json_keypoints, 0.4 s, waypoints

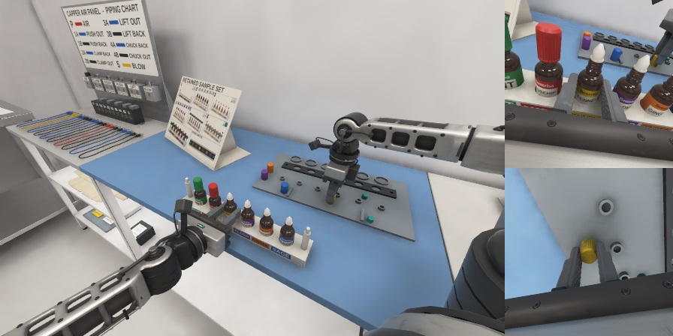R 355 -495 34, 0 1 -100, 35 -94 0, 22. L 457 -216 46, 42 -89 -17, -91 -43 0, 32. Base. Camera 113 -50 424, 69 -47 -55, -57 -82 0
{"right": {"points": [354.6, -495.7, 154.1, 347.3, -475.4, 34.2, 362.2, -514.7, 34.0]}, "left": {"points": [406.5, -109.0, 66.5, 433.4, -226.9, 45.8, 480.1, -205.0, 45.8]}, "base": [0.0, 0.0, 0.000]}

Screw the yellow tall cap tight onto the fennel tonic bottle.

{"right": {"points": [357.1, -491.3, 185.3, 353.1, -481.6, 65.4, 361.2, -499.9, 65.3]}, "left": {"points": [406.4, -109.0, 66.4, 447.7, -220.2, 45.7, 465.8, -211.7, 45.7]}}
